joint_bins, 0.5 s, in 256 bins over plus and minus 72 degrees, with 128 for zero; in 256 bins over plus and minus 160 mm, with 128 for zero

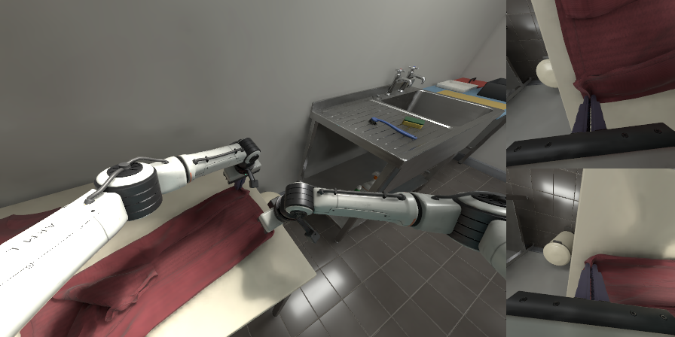R joints 68 32 -92 108 52 -69 49, 460 -54 19, 30 18 -94, -54 84 0, 4. L joints 76 -1 -95 44 62 -74 84, 641 64 19, 30 19 -94, -53 85 0, 4. Torso joints 404. Base. Head 0 42. Camera 153 0 560, 74 0 -67, 0 -100 0

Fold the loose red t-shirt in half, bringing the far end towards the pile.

133 125 132 135 132 118 134 0 134 141 131 152 128 119 135 11 128 128 128 128 128 128
